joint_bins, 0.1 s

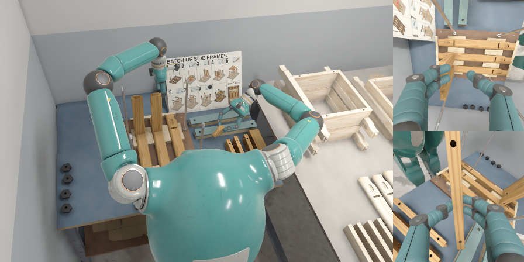R joints 55 66 -51 84 131 -84 -26, 410 -212 211, -33 72 -61, 74 60 31, 13, tips 0 -17 145, 12 13 146, -12 14 146. L joints 120 40 -100 74 121 -76 53, 532 42 361, 6 -8 -99, -100 -1 -6, 29, tips 0 24 145, 12 -22 146, -12 -23 147. Torso joints 484. Base. Camera -523 226 1360, 62 -21 -76, -25 -97 7

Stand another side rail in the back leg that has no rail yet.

127 122 129 125 135 137 138 0 128 128 128 128 128 128 128 128 128 129 134 131 143 132 134 135 60 128 128 128 128 128 128 128 128 128 129 128 128 128
